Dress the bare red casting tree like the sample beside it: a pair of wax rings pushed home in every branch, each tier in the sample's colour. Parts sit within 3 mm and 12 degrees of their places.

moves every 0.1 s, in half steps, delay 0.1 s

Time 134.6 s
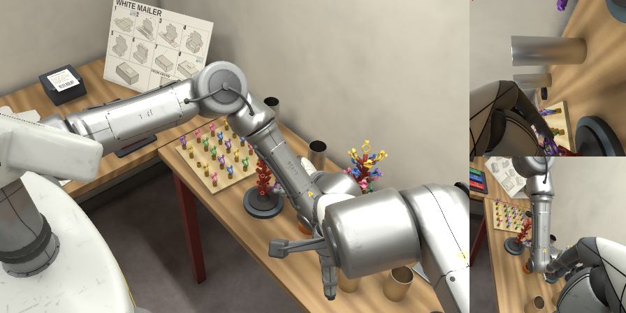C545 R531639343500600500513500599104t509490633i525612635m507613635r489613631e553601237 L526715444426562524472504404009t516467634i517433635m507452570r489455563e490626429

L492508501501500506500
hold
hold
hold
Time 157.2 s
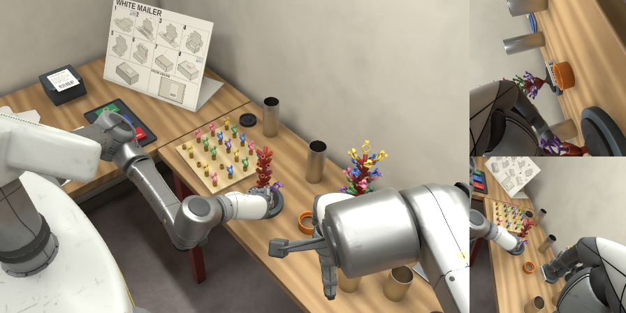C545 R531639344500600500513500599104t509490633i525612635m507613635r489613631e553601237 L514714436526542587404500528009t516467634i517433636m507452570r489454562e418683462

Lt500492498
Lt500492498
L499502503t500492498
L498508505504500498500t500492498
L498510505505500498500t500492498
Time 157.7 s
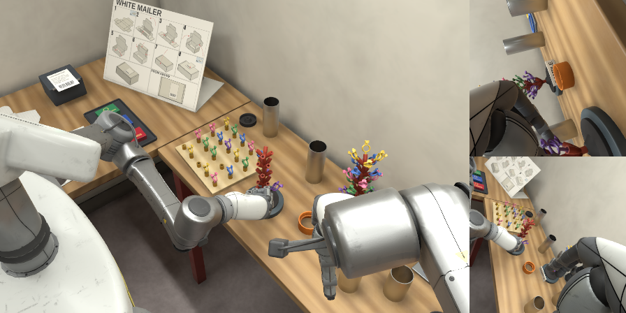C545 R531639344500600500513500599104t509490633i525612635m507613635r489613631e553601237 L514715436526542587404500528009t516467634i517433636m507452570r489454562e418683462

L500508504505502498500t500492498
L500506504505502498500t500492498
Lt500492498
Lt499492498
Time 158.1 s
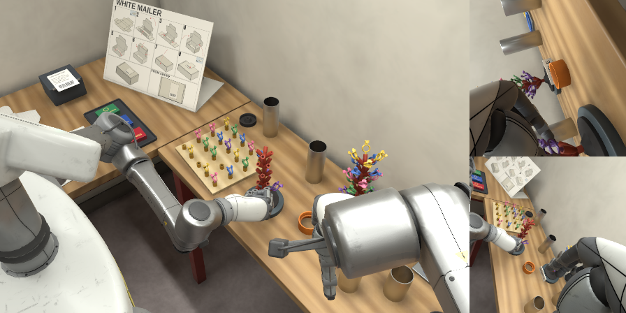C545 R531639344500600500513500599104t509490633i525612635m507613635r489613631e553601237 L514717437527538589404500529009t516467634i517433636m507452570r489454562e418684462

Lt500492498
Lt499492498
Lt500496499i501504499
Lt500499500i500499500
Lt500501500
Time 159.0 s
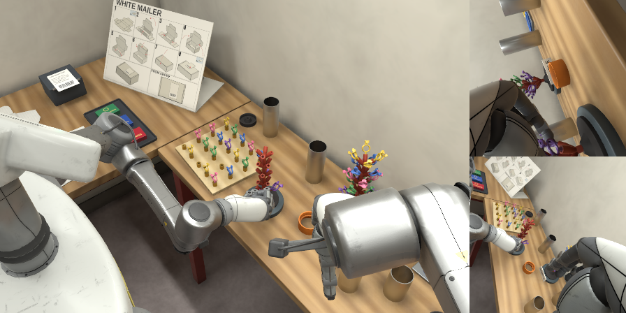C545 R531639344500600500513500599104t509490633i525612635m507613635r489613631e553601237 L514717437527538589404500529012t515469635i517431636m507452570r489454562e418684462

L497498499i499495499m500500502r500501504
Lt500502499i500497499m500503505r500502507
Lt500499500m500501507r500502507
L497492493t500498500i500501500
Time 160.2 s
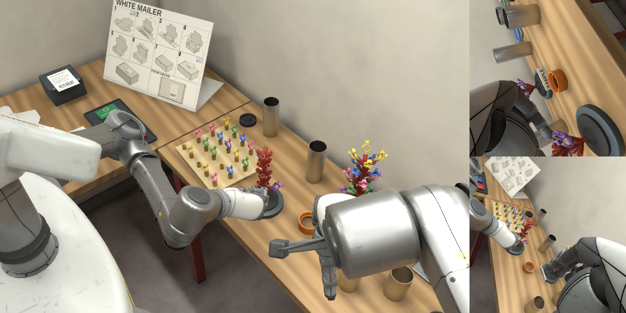C545 R531639343500600500513500599104t509490633i525612635m507613635r489613631e553601237 L506707430512549586407476527015t515471634i516427636m507453580r489457571e425682462

L454498568485504540500
L453502582480508535500
L456504594476512530500
L461504596473516523500
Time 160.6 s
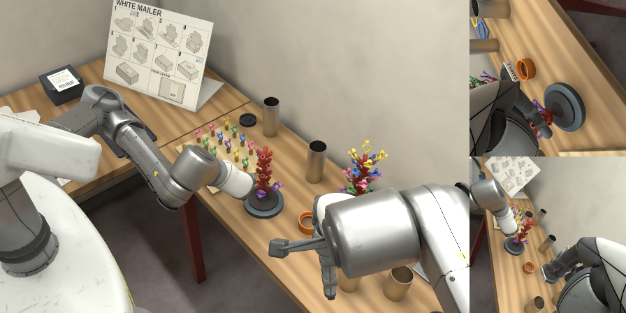C545 R531639344500600500513500599104t509490633i525612635m507613635r489613631e553601237 L497708446500561579418455535015t515471634i516427636m507453580r489457571e414668471

L465504598470516515500
L469502594469516509500
L477500587469518505500
L484498579469516503500
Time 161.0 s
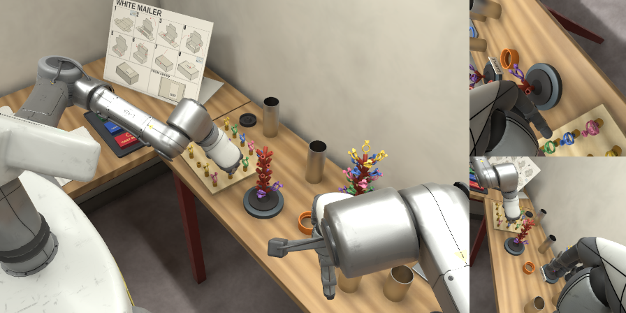C545 R530639344500600500513500599104t509490633i525612635m507613635r489613631e553601237 L490709466502577564429456555015t515471634i516427636m507453580r489457571e393649476

L491498569470514500500
L494498561471514499500
L498496555473514499500
L501496552473512499500
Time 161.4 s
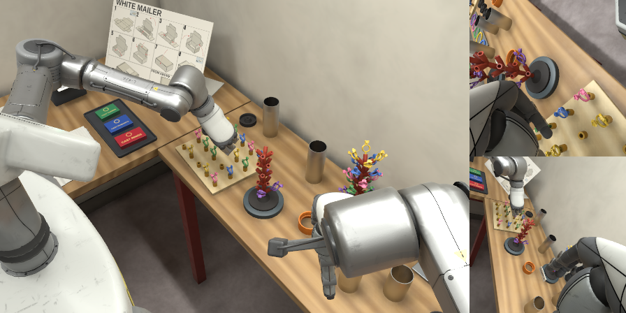C545 R530639344500600500513500599104t509490633i525612635m507613635r489613631e553601237 L489710480508589546436469571015t515471634i516427636m507453580r489457571e386638476

L503496551471512498500
L506496548469512498500
L511496545470514496500e549516507
L512502538474512496500
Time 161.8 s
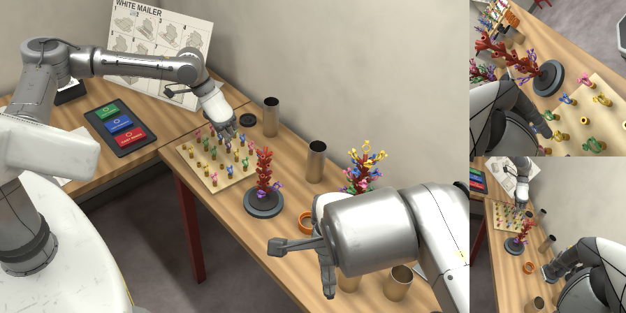C545 R530639344500600500513500599104t509490633i525612635m507613635r489613631e553601237 L490709490513596524443487581015t515471634i516427636m507453580r489457571e389637477

L510512524481508497500
L507520510489504500500
L501526502
L499522498500500500500
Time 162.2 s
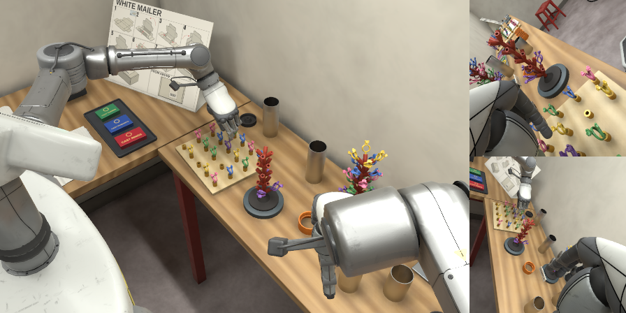C545 R530639344500600500513500599104t509490633i525612635m507613635r489613631e553601237 L493713495515598511447499585015t515471634i516427636m507453580r489457571e397641477

L498512496
hold
hold
hold
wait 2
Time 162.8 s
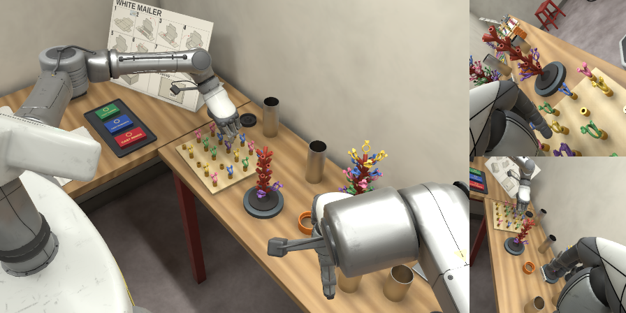C545 R530639344500600500513500599104t509490633i525612635m507613635r489613631e553601237 L493715495515598511447498585015t515471634i516427636m507453580r489457571e398643477

L499496498
hold
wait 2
L498520496
L498542496
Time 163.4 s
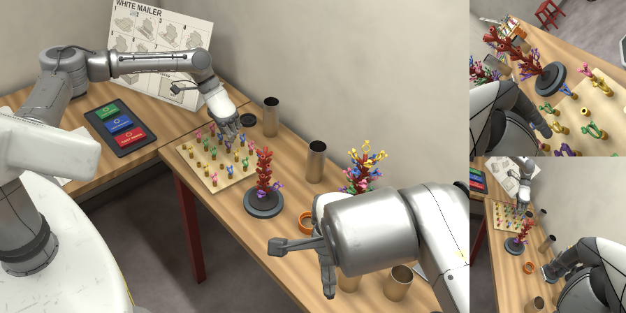C545 R530639344500600500513500599104t509490633i525612635m507613635r489613631e553601237 L493715495516598511447498585015t515471634i516427636m507453580r489457571e398643477

L499546498
L499532498
L499516498
hold
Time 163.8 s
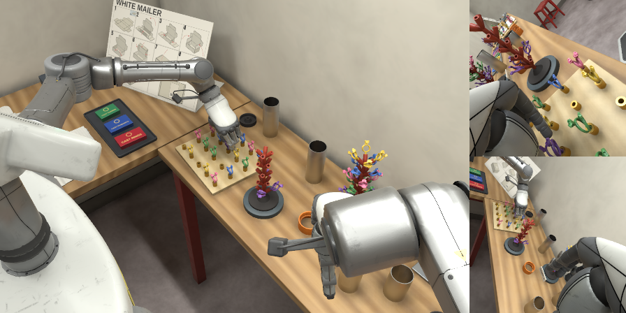C545 R530639344500600500513500599104t509490633i525612635m507613635r489613631e553601237 L493724495515598511447499585015t515471634i516427636m507453580r489457571e399648477

hold
hold
Lt500498500i500502500
Lt501495500i500505500
Lt501495500i500505500
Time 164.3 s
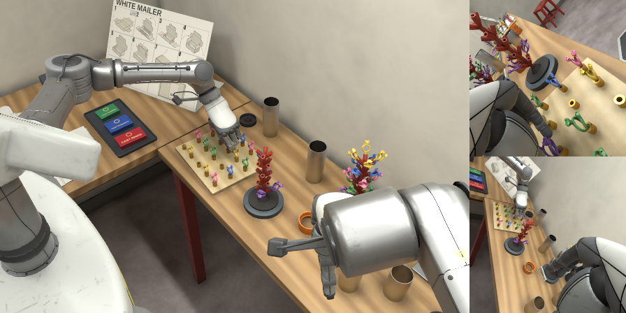C545 R530639344500600500513500599104t509490633i525612635m507613635r489613631e553601237 L493724494515598511447498585015t515471634i516427636m507453580r489457571e399649477

Lt501495500i500506500
Lt500498499i500503499
Lt500494498i501507498m500500498r500500499
L497496499t500492498i501507498m500500496r500500497
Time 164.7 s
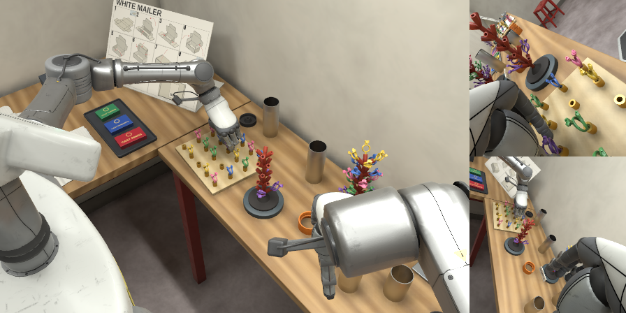C545 R530639344500600500513500599104t509490633i525612635m507613635r489613631e553601237 L493724494516598511447498585010t516468635i516431636m507453580r489457571e399649477

L497484499t501492498i501507498
L498470496t500492498m500500497r500500497
L499454492502506495500t500493498m500500497r500500497e493476503
L498444486503514488500t500493498m500500497r500500497e486472504
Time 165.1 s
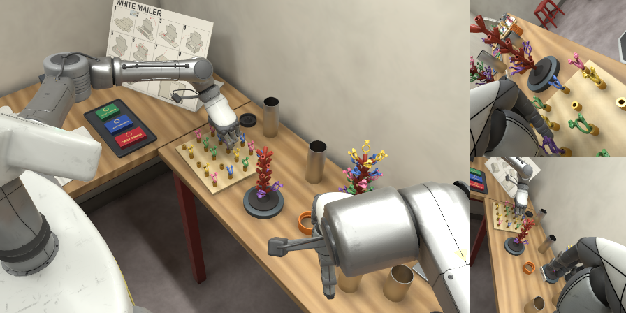C545 R530639344500600500513500599104t509490633i525612635m507613635r489613631e553601237 L493721494516598511447498585008t516467634i516432635m507453576r489456568e398647477

L500446470502524480500t500493498m500500497r500499497
L500456456502534471500t500493498m500500497r500499497
L500464445503540466500
L503472437504540465500t500493498m500499497r500499498
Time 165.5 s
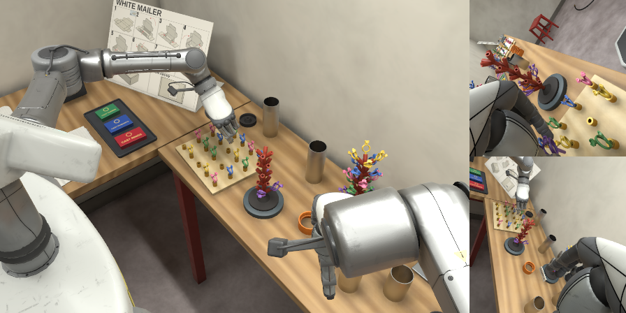C545 R530639344500600500513500599104t509490633i525612635m507613635r489613631e553602237 L493711489532594510462503593009t516467634i516432635m507452572r489456564e393643477

L507482431504540465500
L509488426503540466500
L511496421503540466500e498528495
L511502416503538468500e502530495
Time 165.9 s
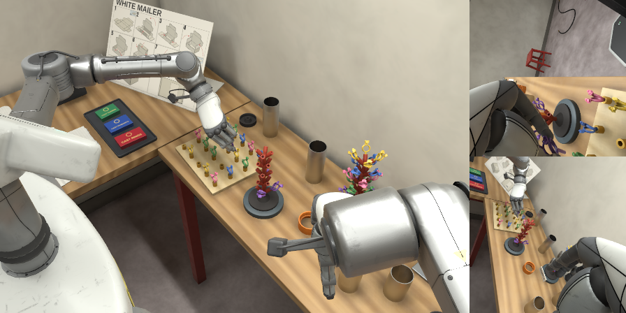C545 R530639344500600500513500599104t509490633i525612635m507613635r489613631e553602237 L496706474556583500493505600009t516467634i516432635m507451570r489455562e388646476

L514508417502534471500e508538494
L519514424501530473500e515544494
L521520438501522478500e519542494
L520524452500514485500
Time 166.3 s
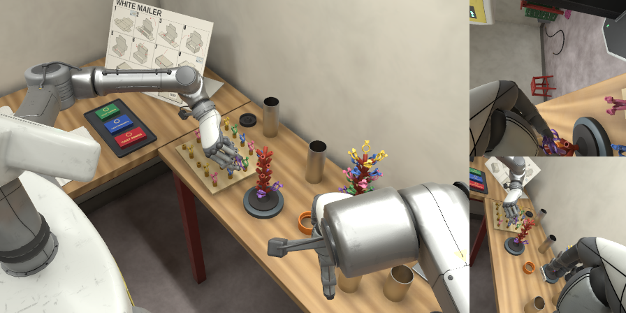C545 R530639344500600500513500599104t509490633i525612635m507613635r489613631e553601237 L500707456571568485519501598009t516467634i516432635m507451569r489455562e388653474

L518522470501508493500
L516518486
hold
L502502499
